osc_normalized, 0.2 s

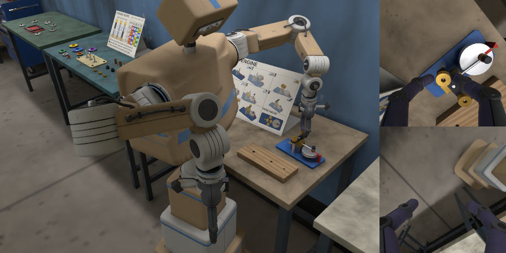R 305 -359 1157, 0 0 -100, -57 82 0, 80, tips 0 -49 146, 0 48 147. L 298 401 961, 0 1 -100, 52 -85 0, 28, tips 0 23 146, 0 -22 146. Base. Camera 604 -813 1794, -50 67 -55, 82 57 -7

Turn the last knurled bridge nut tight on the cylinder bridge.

[0.000, 0.000, 0.000, 0.000, 0.000, 0.000, -0.28, 0.000, 0.000, 0.000, 0.000, 0.000, 0.000, 0.002, 0.001, 0.004, -0.004, 0.004, 0.663, 0.56, 0.000, 0.000, 0.000, 0.000, 0.000, 0.000, 0.000, 0.000, 0.000]
